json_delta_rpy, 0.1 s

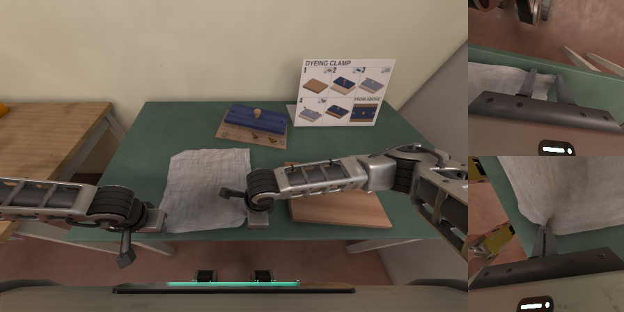R 267 -58 13, 0 1 -100, 100 0 0, 2. L 226 234 15, 0 0 -100, 0 100 0, 37. Base. Head 0 52. Camera 115 0 519, 62 0 -79, 0 -100 0

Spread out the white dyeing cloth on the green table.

{"right": {"position": {"x": -1.1, "y": -0.1, "z": 2.1}, "grip": 0.03}, "left": {"position": {"x": 4.6, "y": -4.2, "z": 11.9}, "rotation": {"roll": 0.0, "pitch": 0.0, "yaw": 1.0}}}
